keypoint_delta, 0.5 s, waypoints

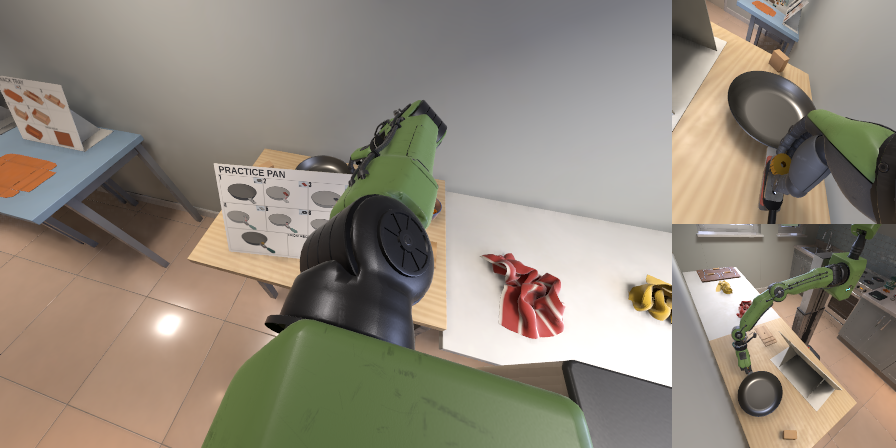R 95 627 665, 5 100 -9, -85 9 52, 26, tips 14 26 124, 23 67 125, 6 66 126, -10 40 65. Base. Head -74 56. Camera 701, 0 83 56, 100 0 0

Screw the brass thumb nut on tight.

R549509521386482457437479463t501510498i500495499m500493498r500500495 B500500500
